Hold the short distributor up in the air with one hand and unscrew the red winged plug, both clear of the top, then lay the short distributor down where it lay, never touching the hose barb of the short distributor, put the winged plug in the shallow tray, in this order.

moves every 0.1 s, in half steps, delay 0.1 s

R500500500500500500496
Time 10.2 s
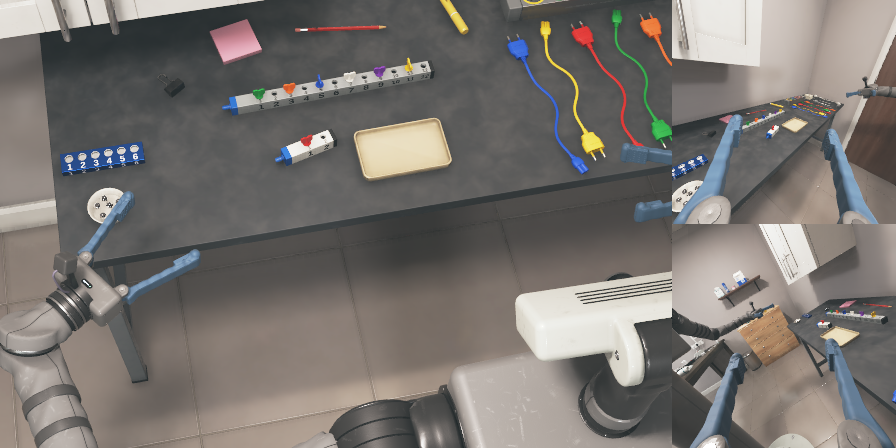C562 R618870469400507501503533594124e714854391 L444867446566507575575503433124e443855325

R489504503501500498500
R472508511501502496493
R442516522503504491500
R412524535504506486496
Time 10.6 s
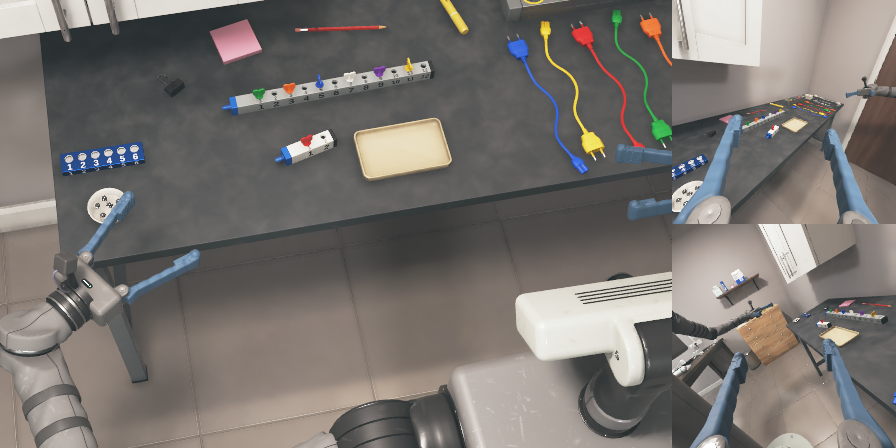C562 R616871470400509502504533594117e713855392 L444867446566507575575503433124e443855325

R390530544507506481500
R376534548506508479497
R373534549508508477500
R373534549508510477496
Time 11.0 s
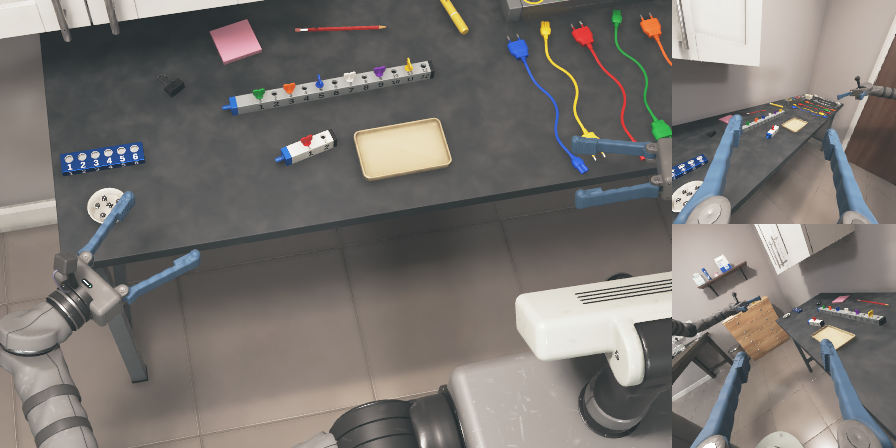C562 R597876477402519505511529595110e706860401 L444867446566507575575503433124e443855325

R373534551508510477500
R373536551508510479497
R373536551508508479500
R373536551508508477496
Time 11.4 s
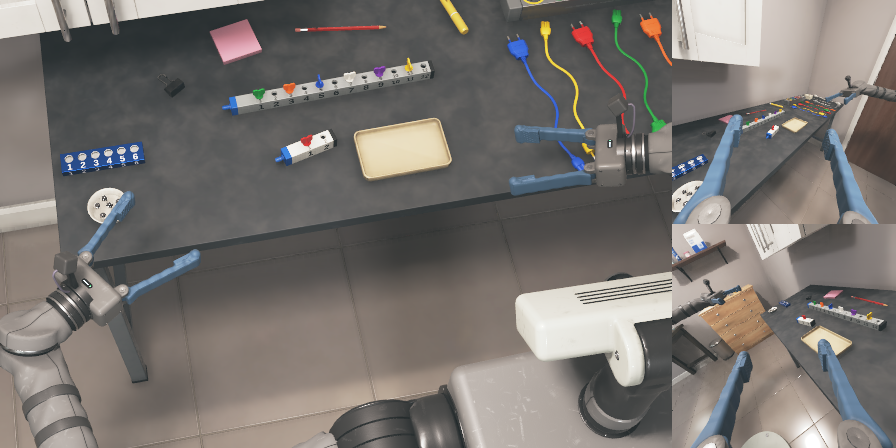C562 R575882486405531511518523596103e694864415 L444867446566507574575503433124e443855325

R373534551508510477500e398508579
R371534551508510477496e390506573
R373536549508510477500
R373536551508510477500
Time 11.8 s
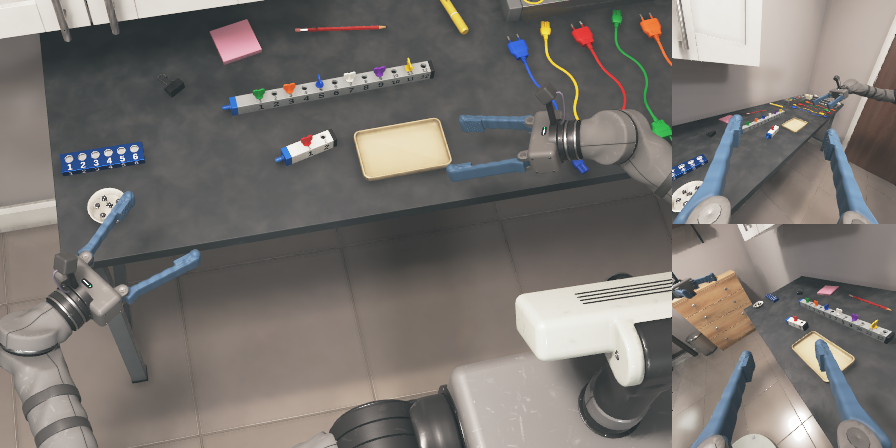C562 R553888494411542516525516596095e677866429 L444867446566507575575503433124e443855325

R373536551508510477500
R373536551508510477500
R375542548508508479500
R378550547507508481497
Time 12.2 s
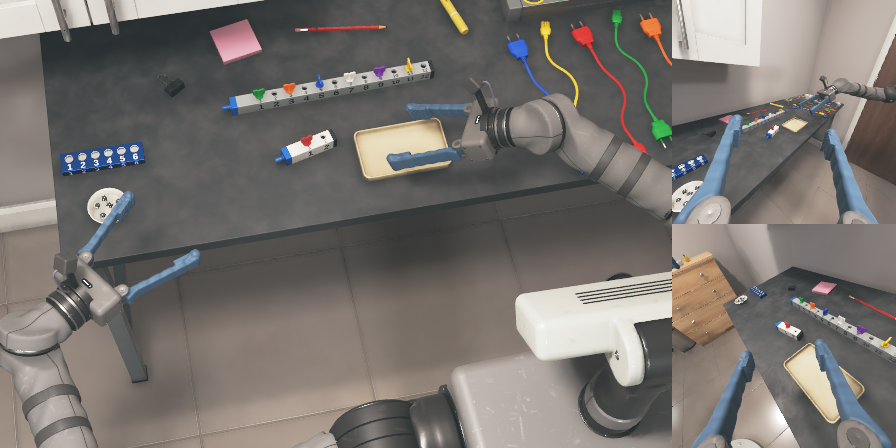C562 R531894503418552522531508595095e656865440 L444867446566507575575503433124e443855325

R384562545506508484500
R390572544506508484500
R408568536504506486500
R430556525503504491500
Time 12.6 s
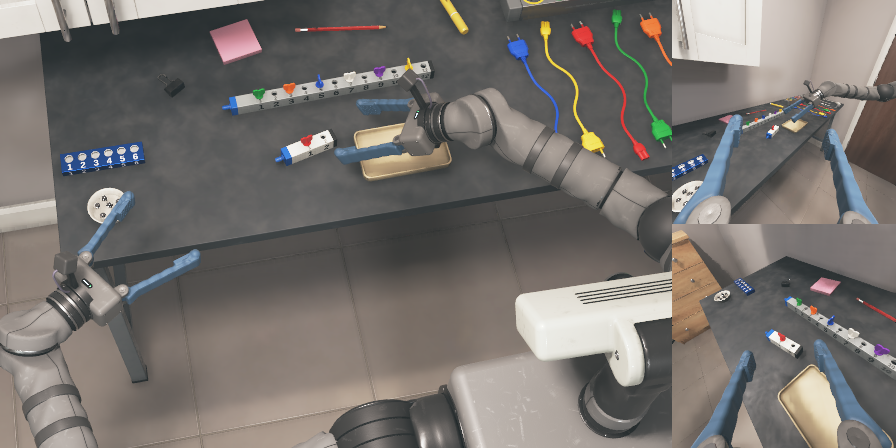C562 R513903510423558526534503594092e631862444 L444867446566507575575503433124e443855325

R459536517502504493500
R478520509
hold
hold
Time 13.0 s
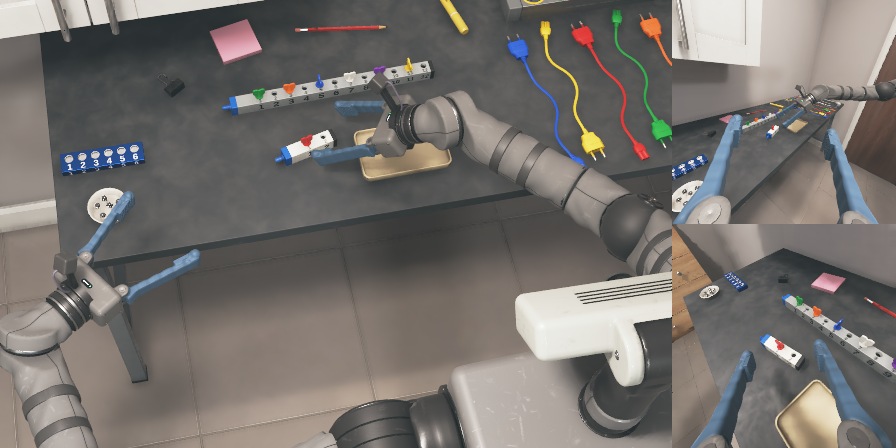C562 R503910514426562528536500593092e616859443 L444867446566507575575503433124e443855325

hold
R499504502500500500497
R491520505
R481540508500500500492
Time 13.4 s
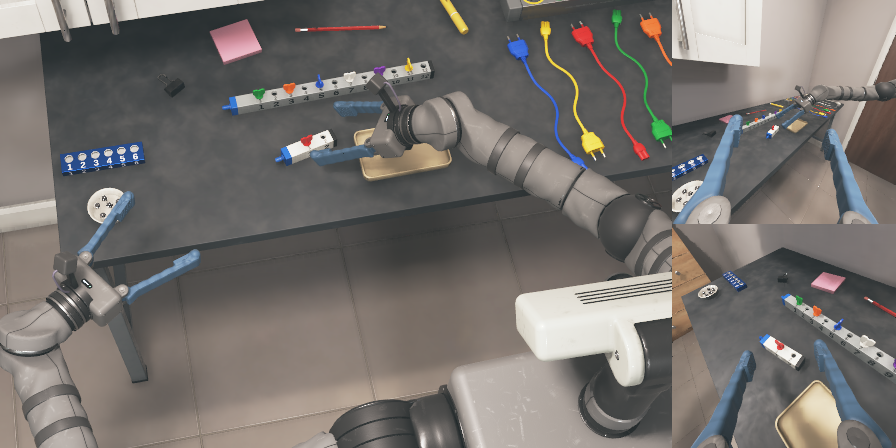C562 R503911514427562528536500593092e615859443 L444867446566507575575503433124e443855325

R474554510
R474558510500500500491
R480546508
R487534504500502500488
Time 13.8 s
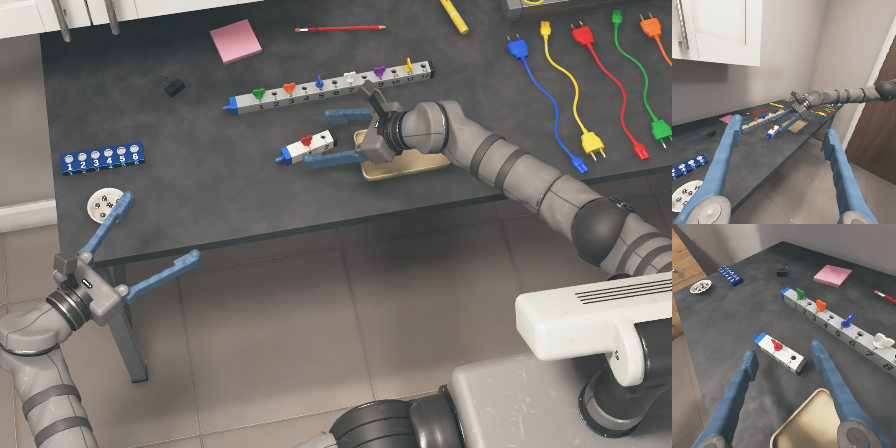C562 R499920516426562528535500594083e605857440 L444867446566507575575503433124e443855325

R494518495
R504510484502502499488
R513504475502500499500
R522502468500500500491
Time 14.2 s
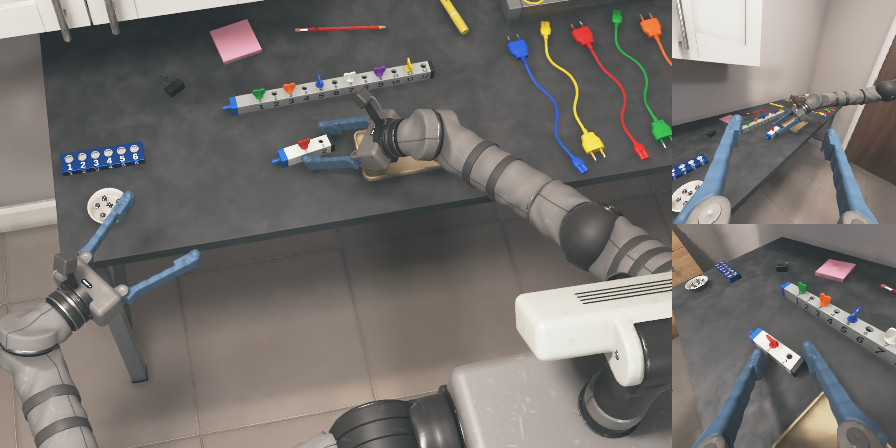C562 R498923515427561529536500593059e600856438 L444867446566507575575503433124e443855325

R524502461
R520502456500500500493
R513500454
R507500454
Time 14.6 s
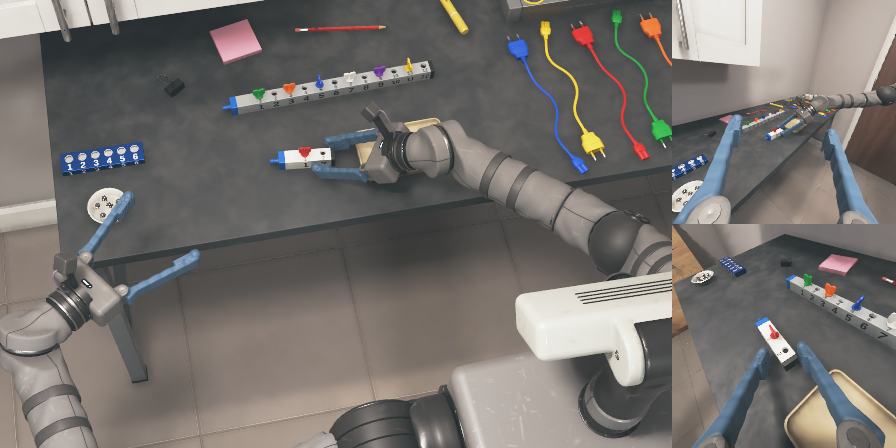C562 R502923509427562529536500593042e612863439 L444867446566507575575503433124e443855325

R502498460
R500500465
R499500477
R498500488498498501497
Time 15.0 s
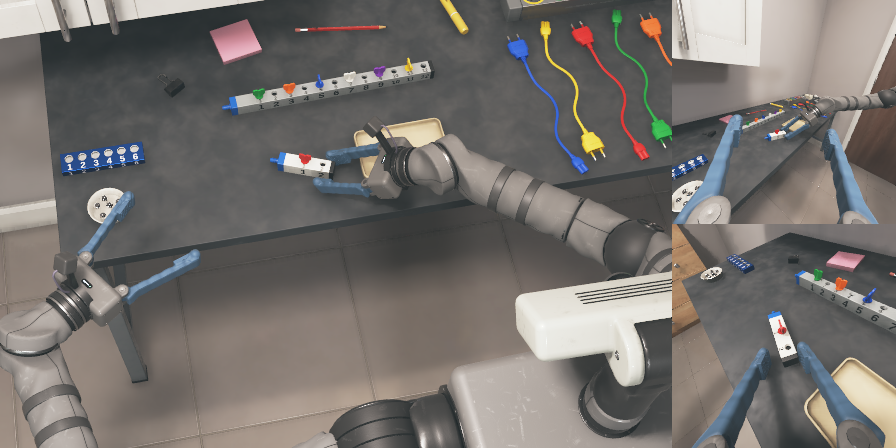C562 R502923501427561529536499593042e618867437 L444867446566507575575503433124e443855325

hold
R500500500
R500500500500500500500
hold
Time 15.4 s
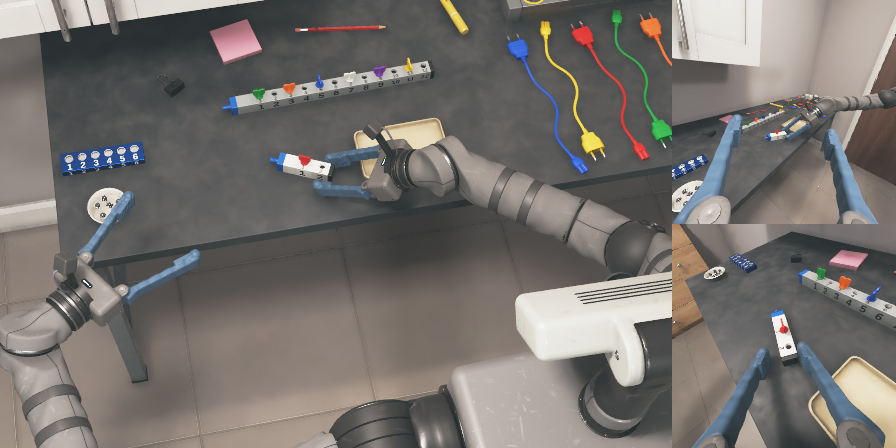C562 R502923500426561528536500593041e619868437 L444867446566507575575503433124e443855325

hold
hold
R495502510500486500500
R489500518500474500461
R487496521500476500500
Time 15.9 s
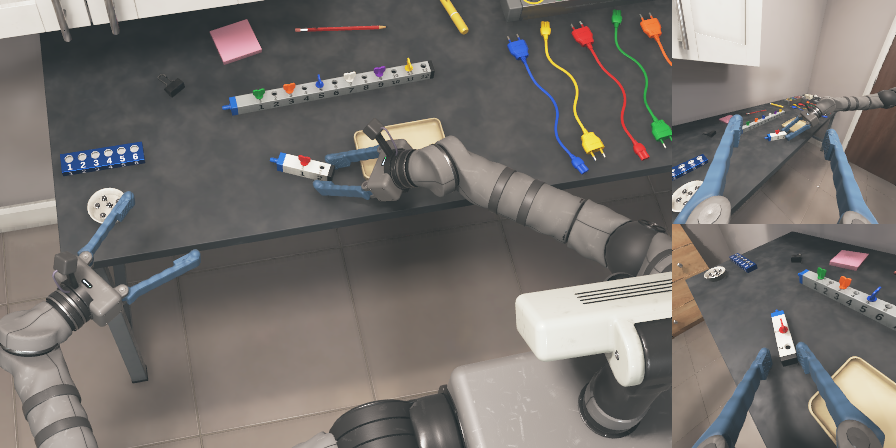C562 R502923501426562527534500594039e619867437 L444867446566507575575503433124e443855325

hold
hold
hold
hold
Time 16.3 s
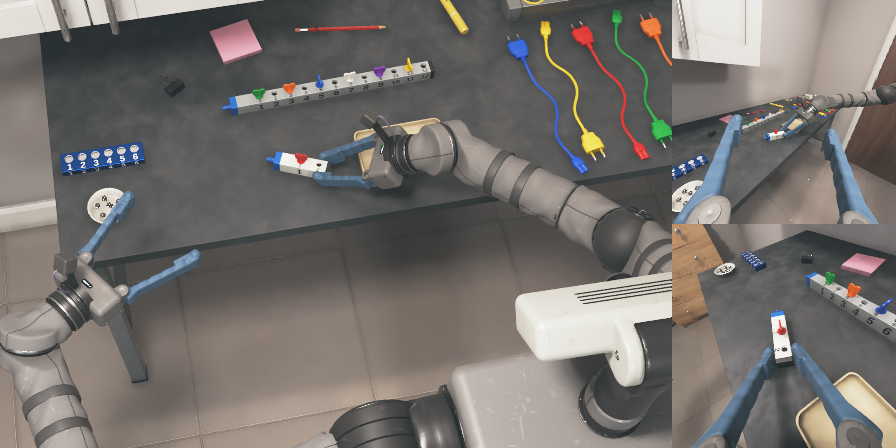C562 R501923503424562519524500597024e613862440 L444867446566507575575503433124e443855325

hold
R500488500 L510502512493498496491
R500474500 L522504525480498489481
R503452503502498499500 L544508549463494480500
R509436508505498496500 L562510569448490474472
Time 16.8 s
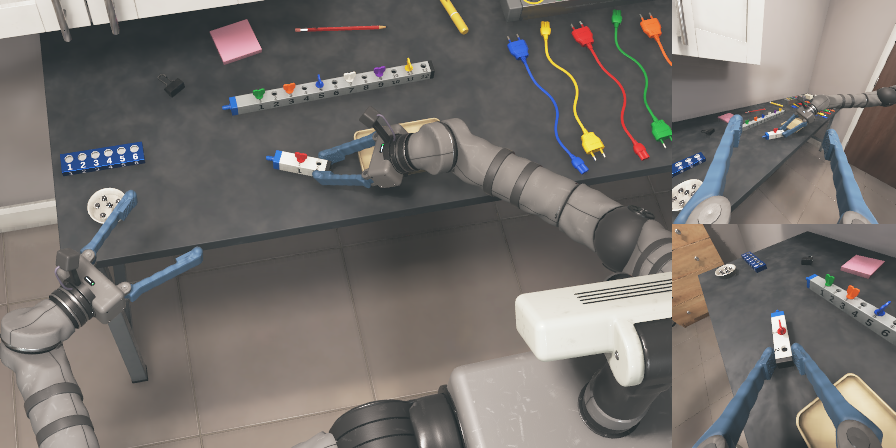C562 R501921503424562519524500597024e614862440 L445867447566509575575499434124e442854326

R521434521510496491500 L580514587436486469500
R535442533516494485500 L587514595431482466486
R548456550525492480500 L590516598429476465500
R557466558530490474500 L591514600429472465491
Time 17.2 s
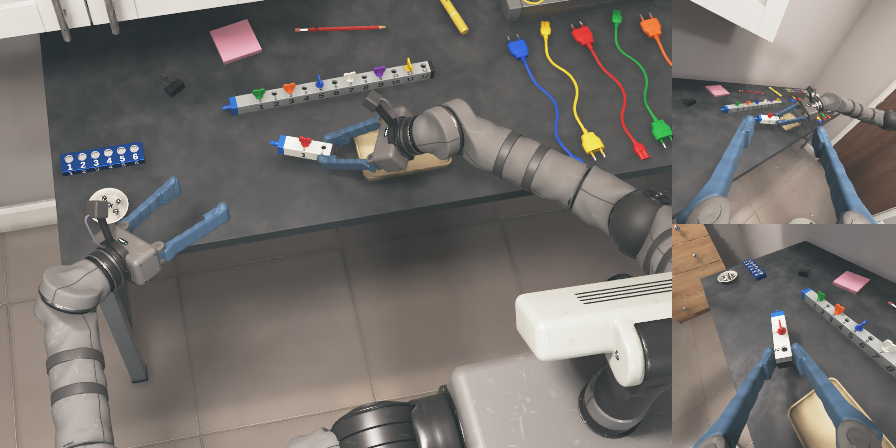C562 R503912505425563521523495597024e620857445 L456869459564521573576469443091e438849333

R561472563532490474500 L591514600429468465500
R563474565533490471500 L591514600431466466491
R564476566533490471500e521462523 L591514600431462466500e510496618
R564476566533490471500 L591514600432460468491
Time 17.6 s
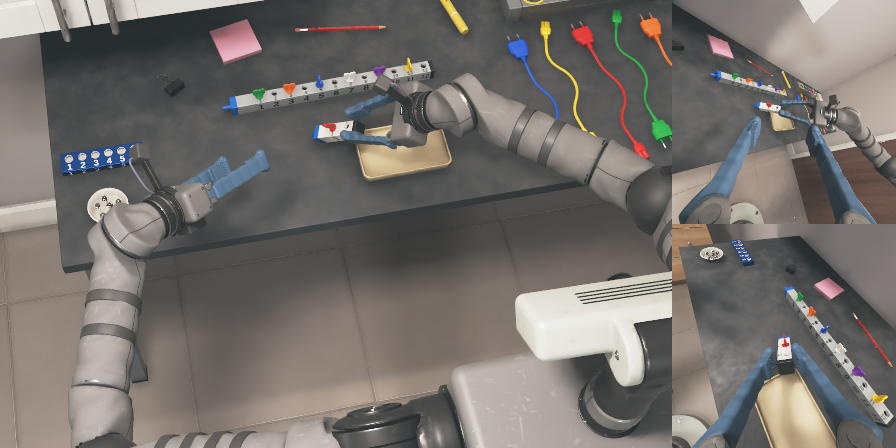C562 R514905516435570529514473595023e625849451 L473873478559541570571432481068e436844349

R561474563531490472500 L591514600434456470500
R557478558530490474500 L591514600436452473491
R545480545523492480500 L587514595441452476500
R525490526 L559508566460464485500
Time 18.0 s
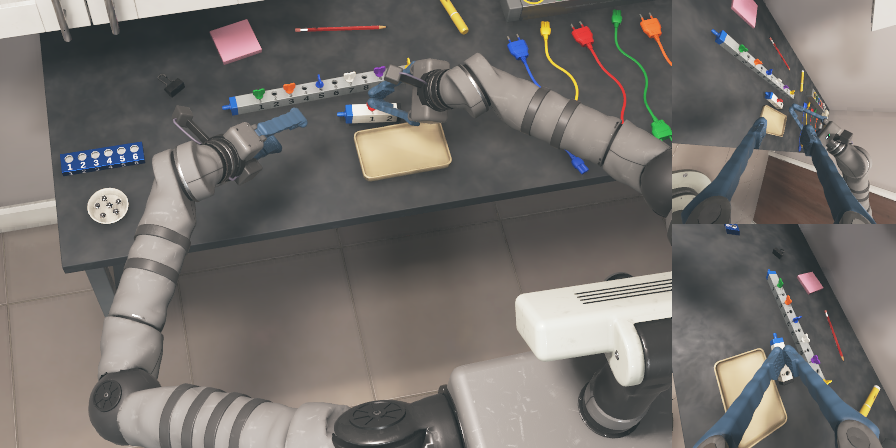C562 R524901527445573540502454589000e628843454 L489876495552558563556421527050e441845372

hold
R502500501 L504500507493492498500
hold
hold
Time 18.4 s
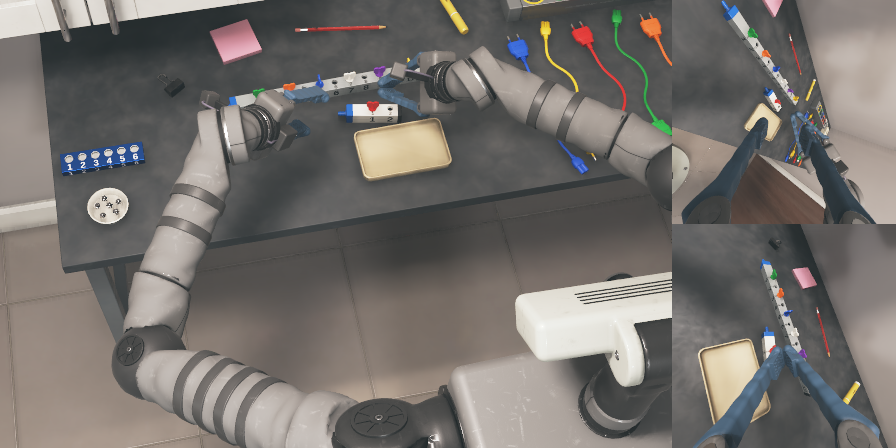C562 R528900531447574543498449586000e629841455 L496877503546566560545425548050e446844384

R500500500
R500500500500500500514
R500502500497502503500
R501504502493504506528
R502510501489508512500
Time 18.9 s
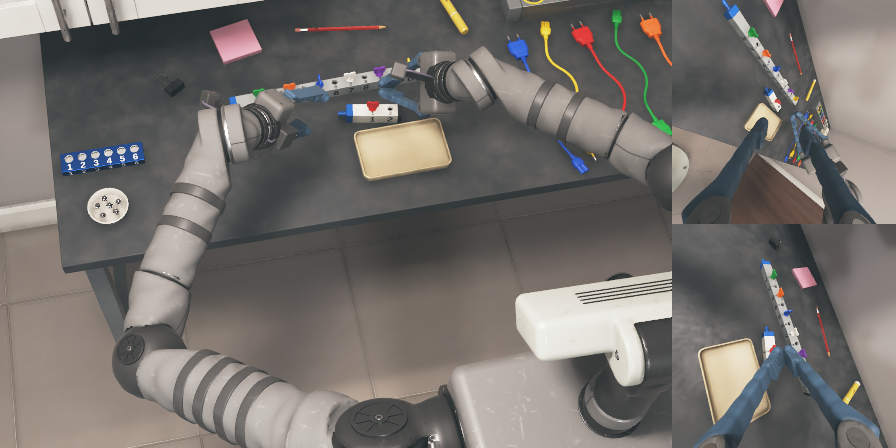C562 R528900531447574543498449586000e630841455 L496877503546566560544425549050e446844384

R502514501482512518539
R503518503476518524500
R504518505473520527500
R503520503473520527500
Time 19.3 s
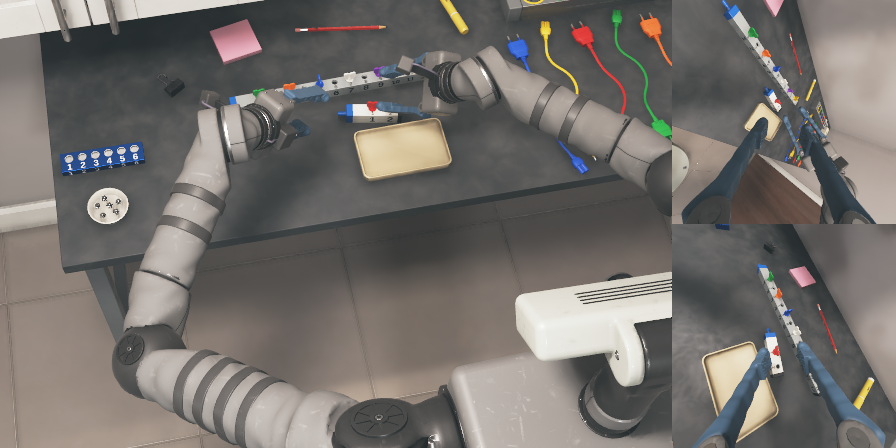C562 R528901531444573540506456589042e630844454 L496877503546566560544425549050e446844384

R503520503473520527500
R503520503473520529500
R503520503473520529500
R502522506473520527500
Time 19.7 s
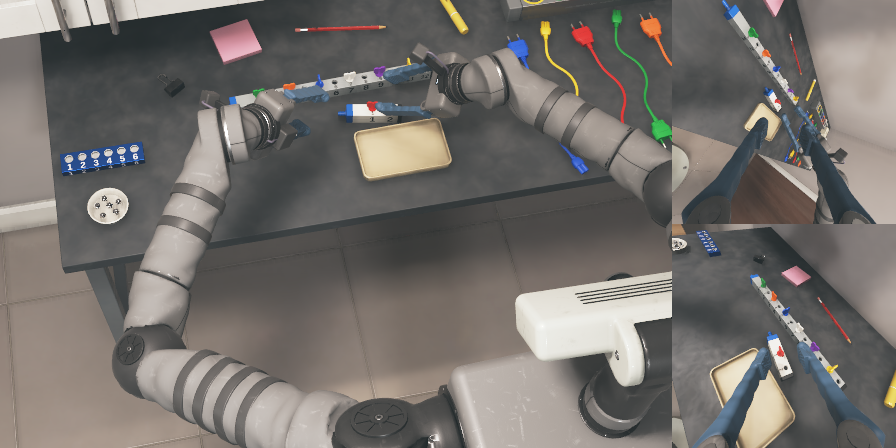C562 R529905532436569535525476594042e630849451 L496877503546566560544425549050e446844384

R498524507475518526500
R490530507479514521500
R483534512486510515500
R478532511
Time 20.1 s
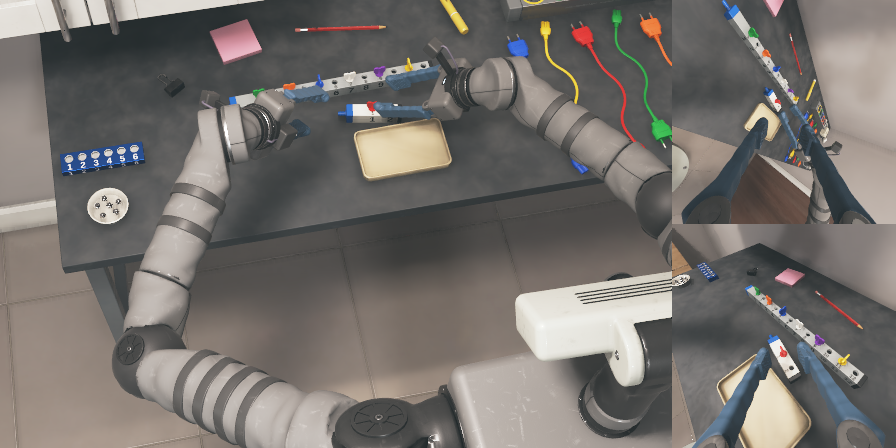C562 R528909533429563532538496593042e627853449 L496877503546566560544425549050e446844384

R481526508497504503500
R489516505
R495510504
hold
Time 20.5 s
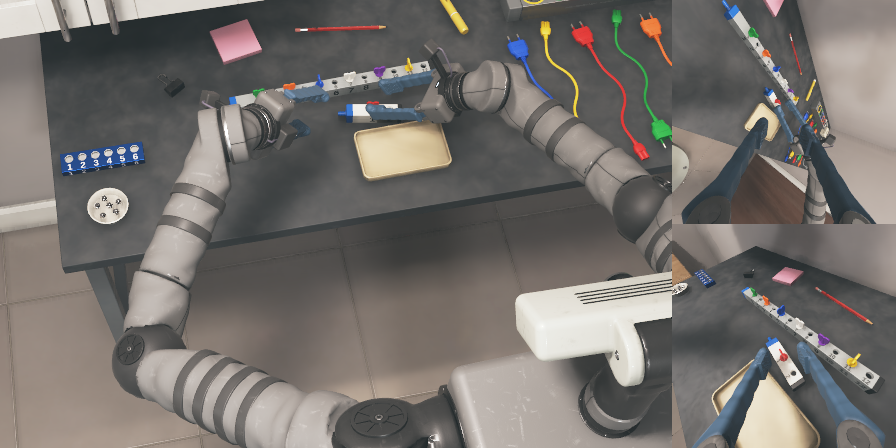C562 R525914534428562531540501592042e619853448 L496877503546566560544425549050e446844384

hold
hold
R500506500
R500512500
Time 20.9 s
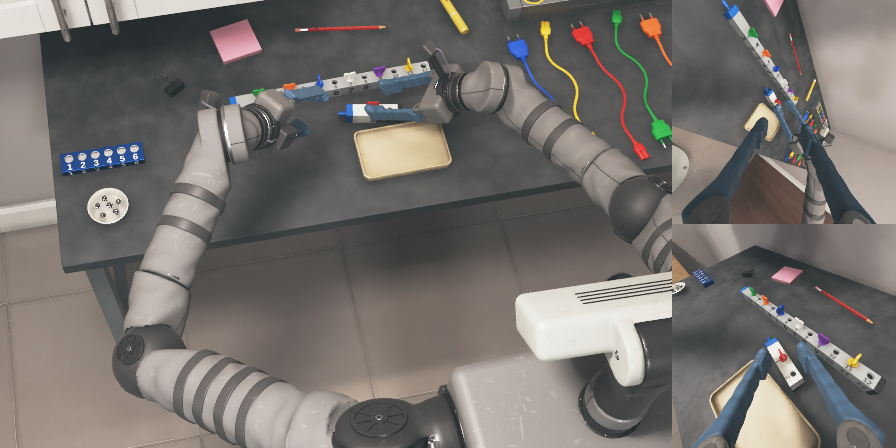C562 R525915534428562532540500592042e618853447 L496877503546566560544425549050e446844384

R500522500
R500526500
R500526500
R500522500
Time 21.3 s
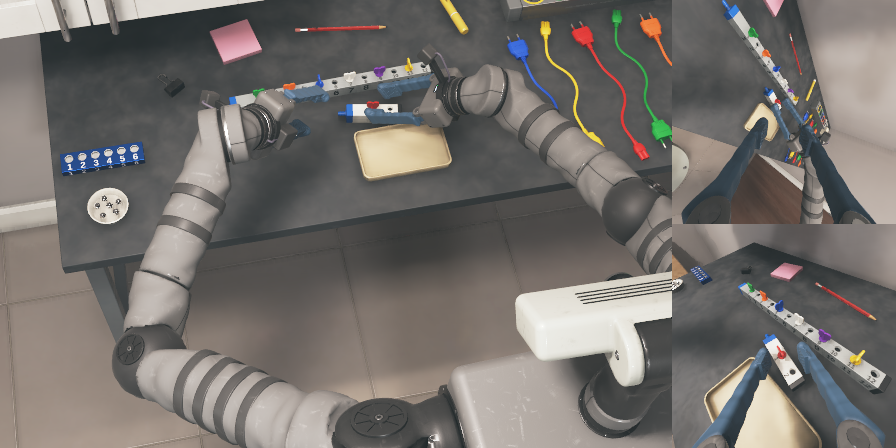C562 R525918534428562531540500592042e615853447 L496877503546566560544425549050e446844384

hold
R500506500
hold
R500502500500498500460
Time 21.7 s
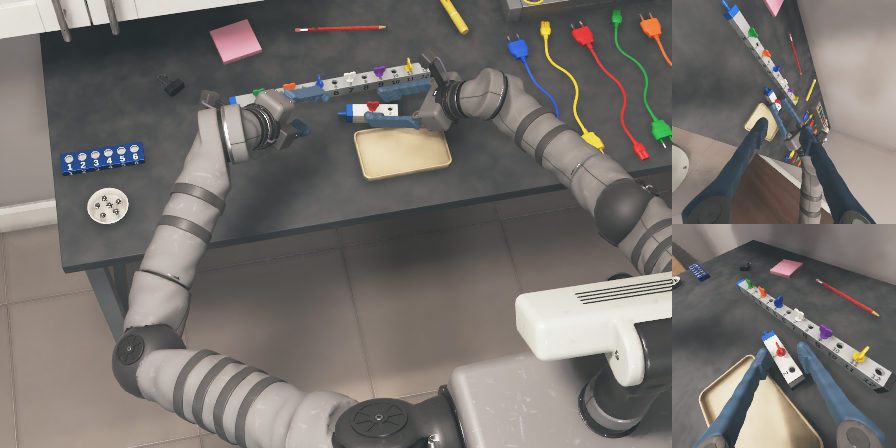C562 R525920534428562532540500592042e612853446 L496877503546566560544425549050e446844384

R500502500500498500460
R500500500500500500460
R500500500500500500465
hold
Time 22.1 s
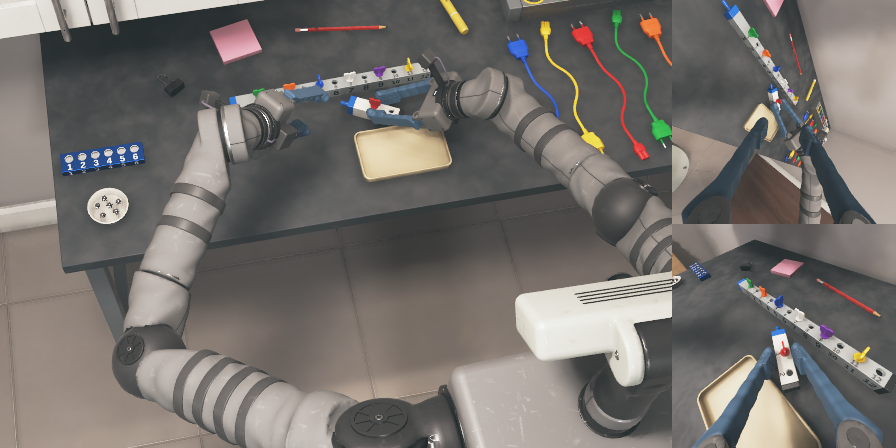C562 R525921534428562531540500592024e611852446 L496877503546566560544425549050e446844384

hold
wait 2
R506494505
R515486508
R538480516
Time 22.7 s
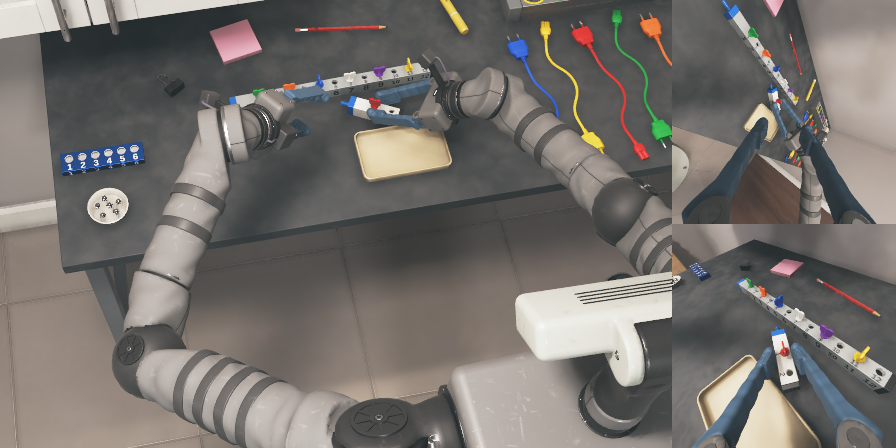C562 R525921534428562531540500592024e611852446 L496877503546566560544425549050e446844384

R560482520
R584486523
R601492522
R610500519
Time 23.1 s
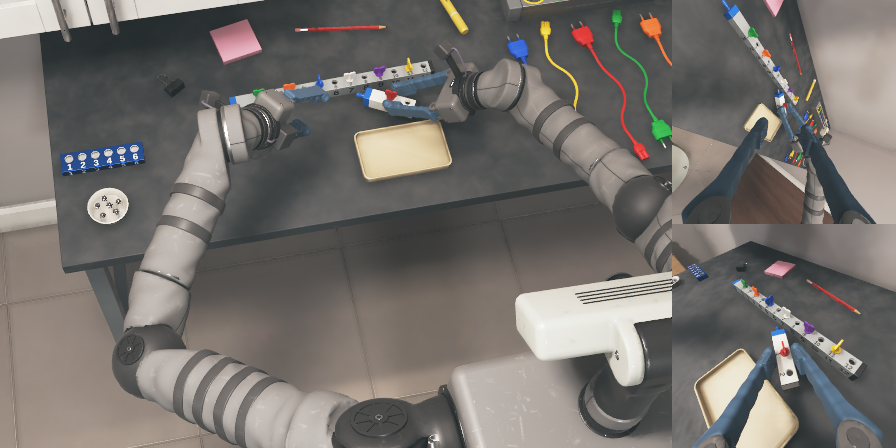C562 R534917538428562531540500592024e621853448 L496877503546566560544425549050e446844384

R610506513
R596510507500502500500
R576514502
R548514500
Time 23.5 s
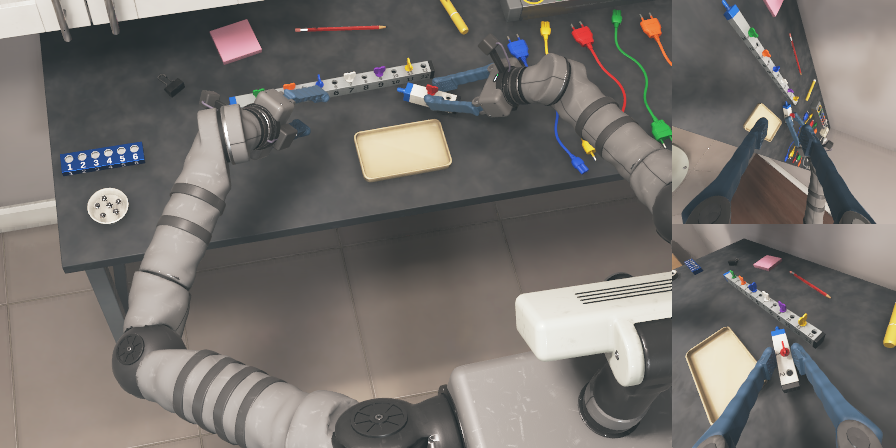C562 R553918540428562531540500592024e636856448 L496877503546566560544425549050e446844384

R527514500500500500515
hold
hold
hold
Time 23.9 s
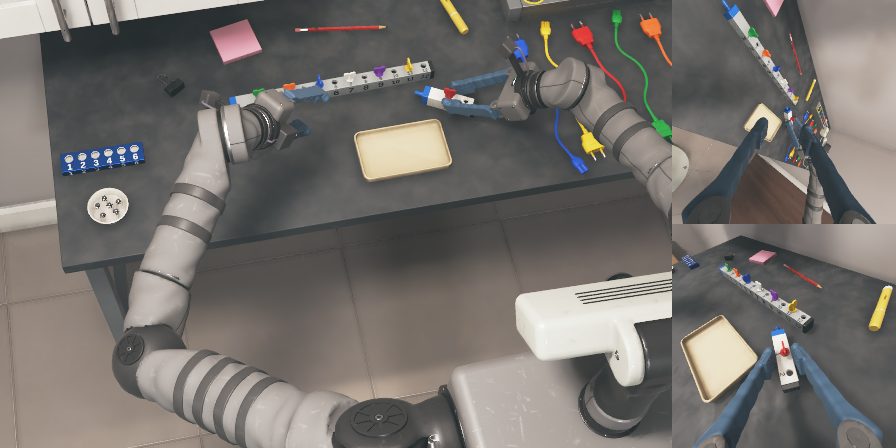C562 R559920540428562532541500591024e641857447 L496877503546566560544425549050e446844384

hold
hold
hold
R506502498500496500500
R513504494500492500500
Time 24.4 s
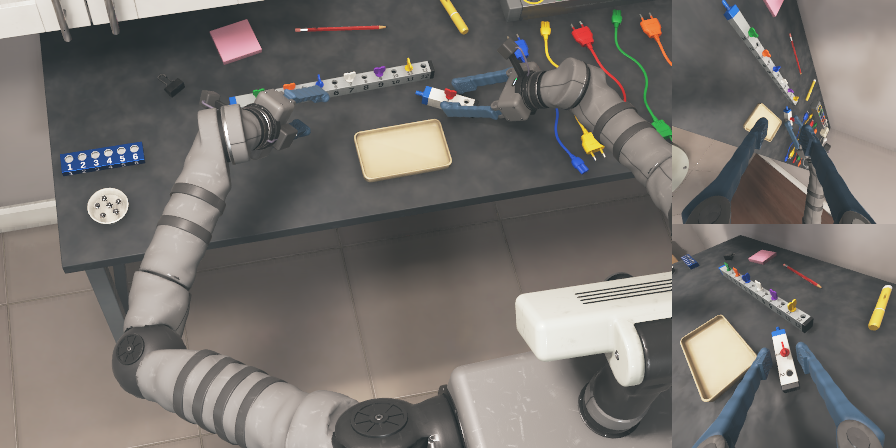C562 R559920540428562532541500591039e641857447 L496877503546566560544425549050e446844384

R522508491500488500500
R530512489500484500500
R531512491500484500500
R525508493500486500500
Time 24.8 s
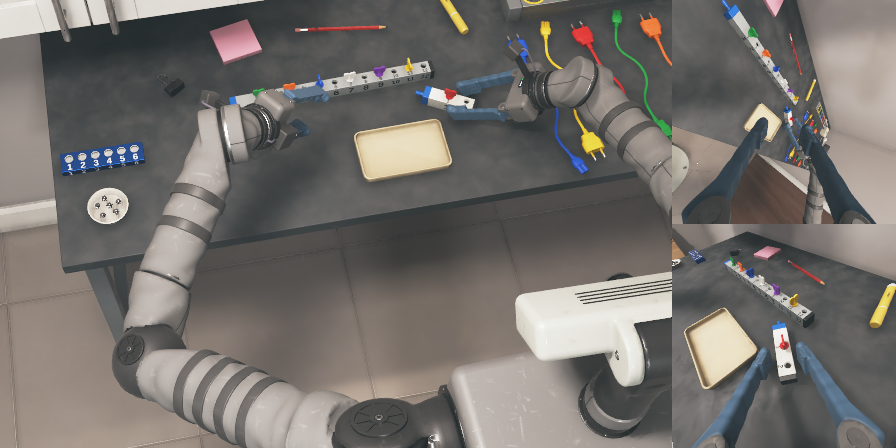C562 R562921539427562528536500593039e641857447 L496877503546566560544425549050e446844384

R513504494
hold
hold
hold
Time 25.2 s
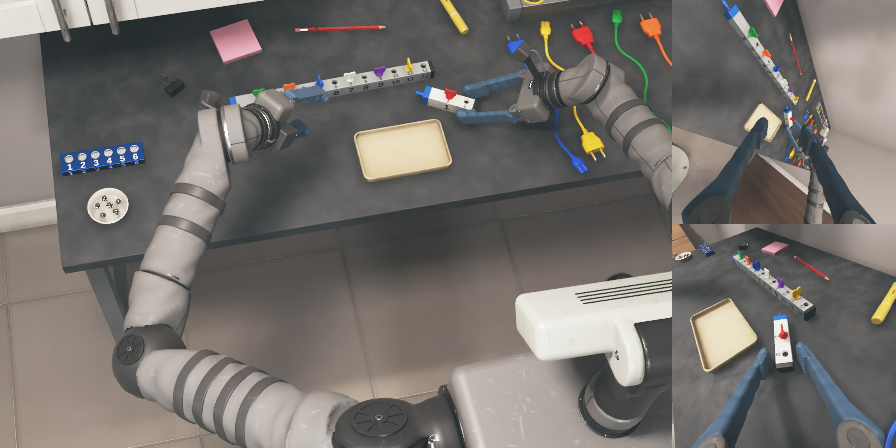C562 R565923538425562523529500596039e640856448 L496877503546566560544425549050e446844384

R502500499500502500495
R502500499500502500461
hold
hold
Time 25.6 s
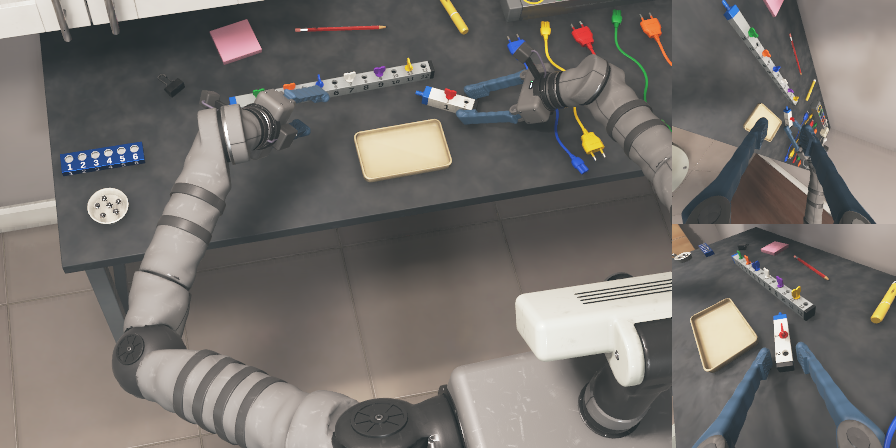C562 R566923538425562523530500595038e641856448 L496877503546566560544425549050e446844384

hold
hold
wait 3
R500488500
R500474500
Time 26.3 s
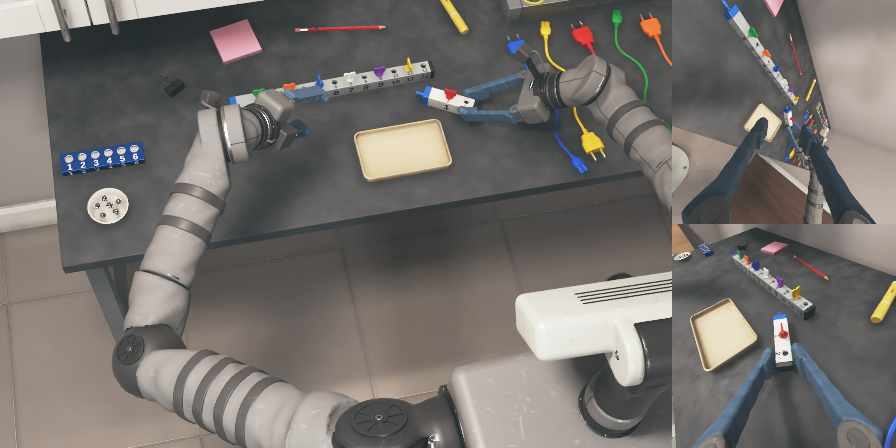C562 R566923538425562524530500595024e641856448 L496877503546566560544425549050e446844384

R496452499502500499500
R489436497505498496500
R474432495510496491500
R458440492516492485500e517484507
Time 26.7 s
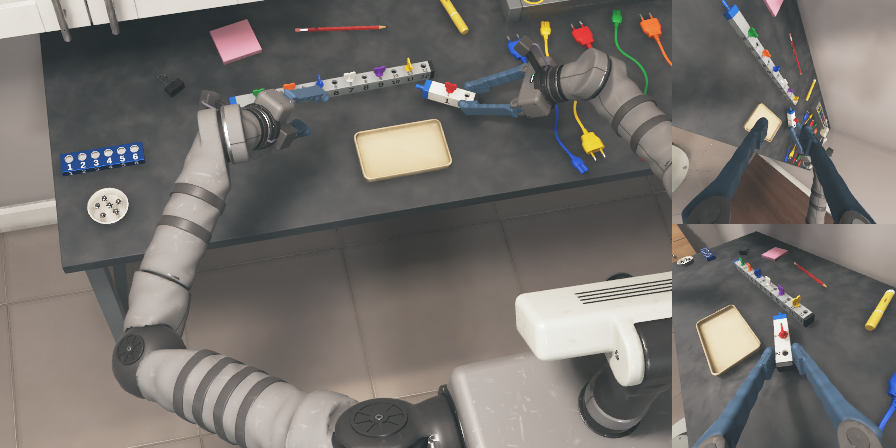C562 R565918538426562524530499595024e647855448 L496877503546566560544425549050e446844384

R441452491523488480500
R430462490528486475500 L502500501498498501497
R425468487531486472500 L514500512493492496500
R421470488533486471500 L530502531483484493494
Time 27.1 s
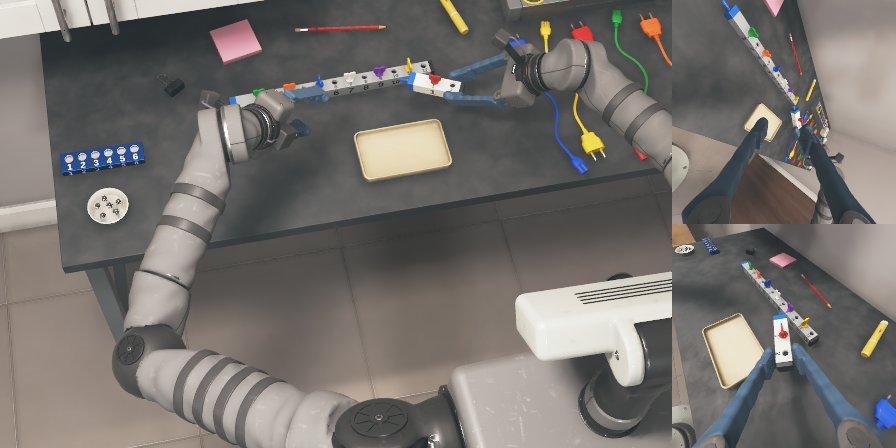C562 R556907536431567528523484596024e648852450 L496877503546566560544425549050e446844384

R421472486533484471500 L556504554469468486500
R423472488533484471500 L576508573456456480500
R426470489531486472500 L584514583453446475500
R432474489530488474500 L579524581455442474496
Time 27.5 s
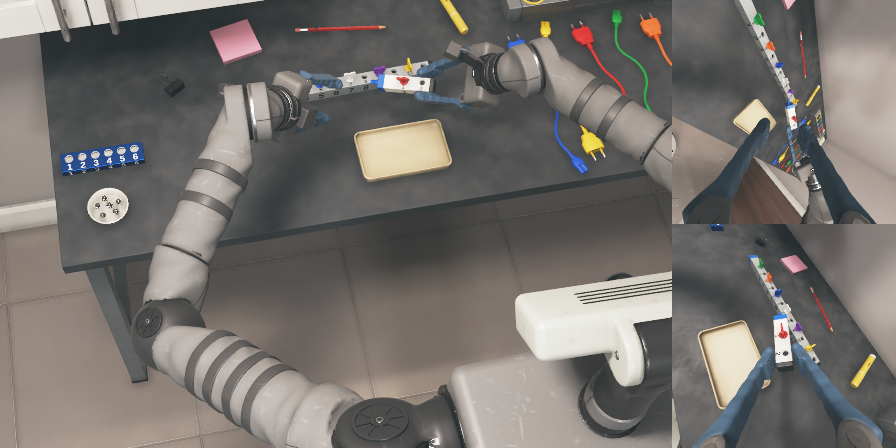C562 R543902534441572536510462592024e641847453 L504877511542572556530431566044e453842396

R445478491523490480500 L564540568464450477500
R462484493517492487500 L548552555476462484500
R480492498508496491500 L530552539489478491500
R489496497 L519540528
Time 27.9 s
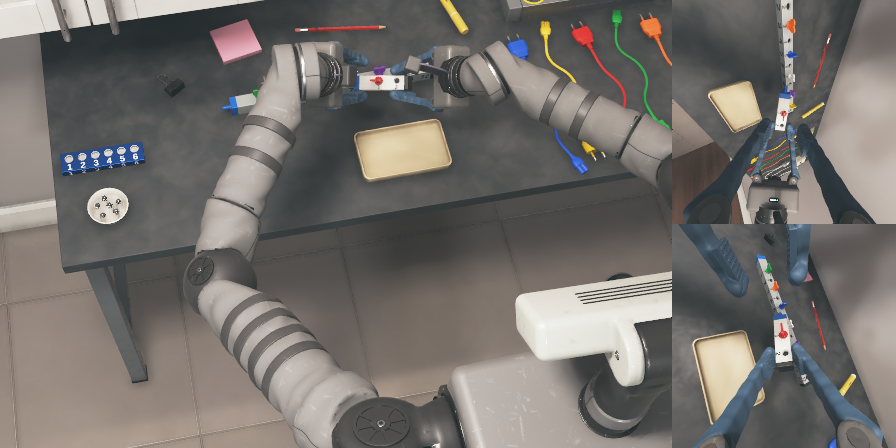C562 R533898533448573543498448586024e633842455 L516883523537578550498447585040e469841411

L511524516
hold
hold
hold
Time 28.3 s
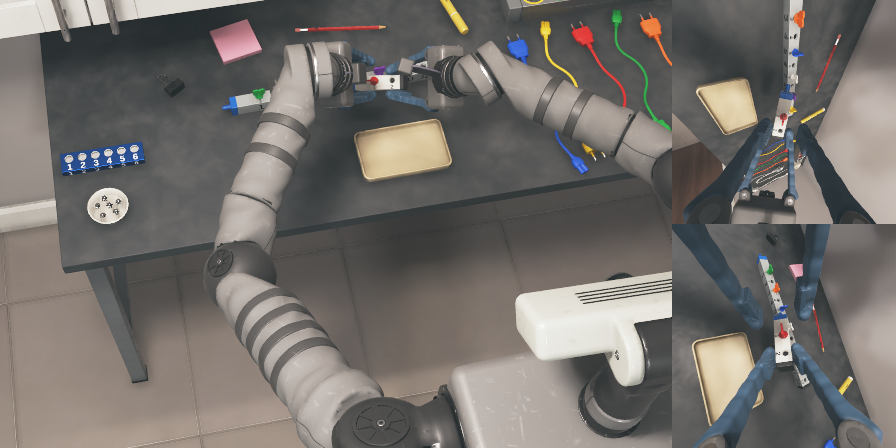C562 R531898532449574544497447585024e632841455 L519889527536579550494448585040e474843414

hold
L504512507500500500482
L508522512500500500478
L512534519
L515538523
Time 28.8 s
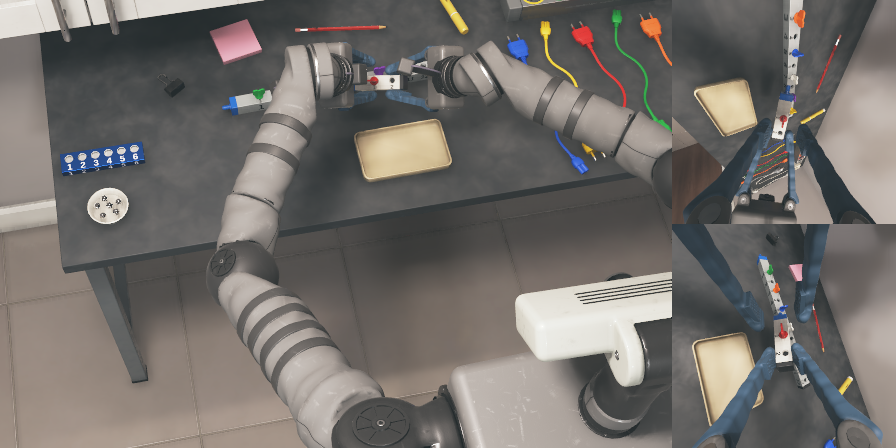C562 R531898532449574544497447585024e632841455 L519890528536579550494448585040e475844415

L513534521
L511524516
hold
hold
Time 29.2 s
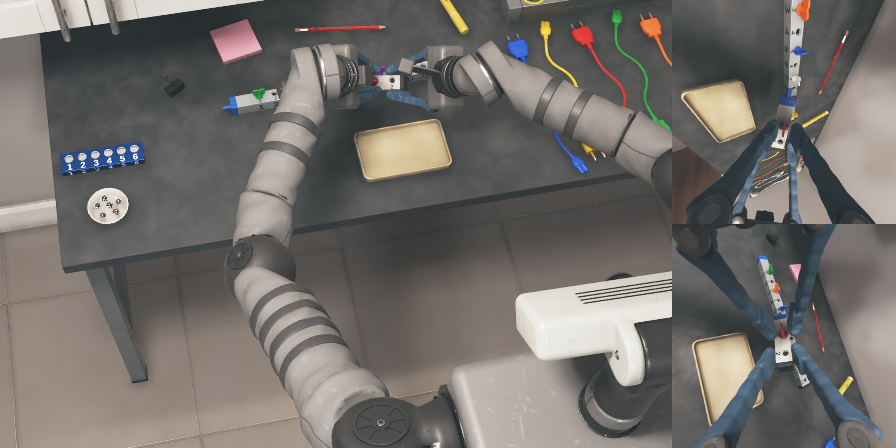C562 R531898532449574544497447585024e632841455 L522896531536579550494448585018e481845417

L500502500
L500502500501500502482
hold
hold
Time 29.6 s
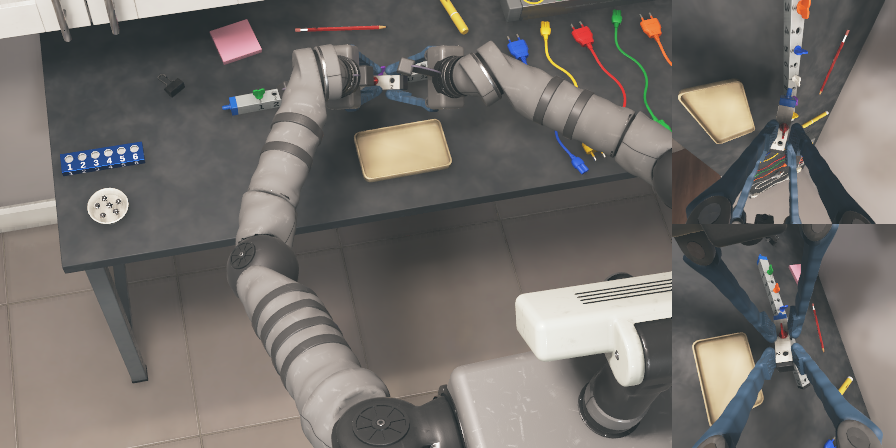C562 R531898532449574544497447585024e632841455 L522897532536578550494448585018e481845417

hold
hold
hold
hold
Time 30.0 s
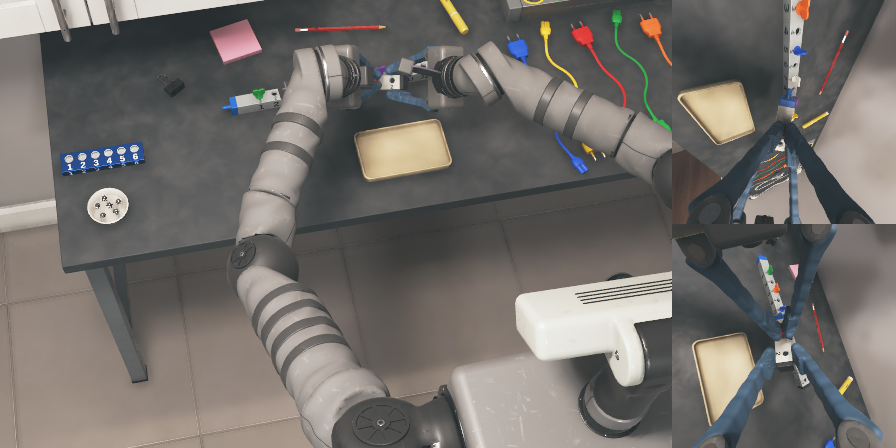C562 R531898532449574544497447585024e632842455 L522897532536579550494448585001e482845417

hold
L500498500485468479500
L500498500471436459500
L500498500460412443500
L500498500456406438500
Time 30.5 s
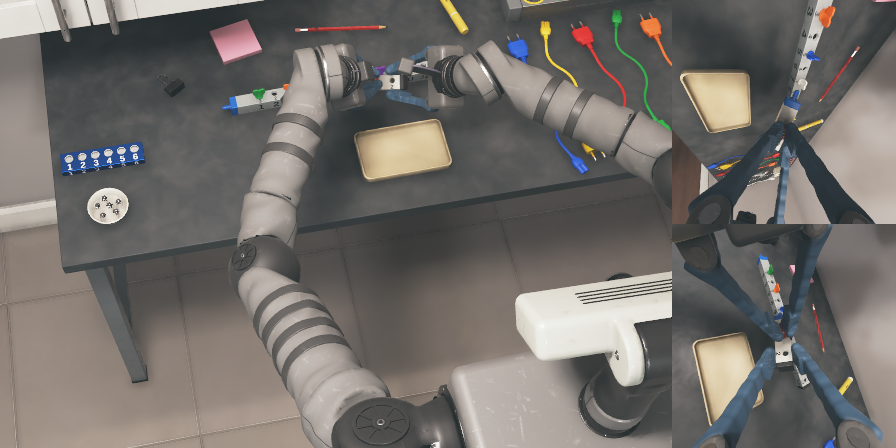C562 R531898532449574544496447585024e632841455 L522897532535579550468460586001e482846417

L499498498456404438500
L499498498459410441500
L499498498471436459500
hold
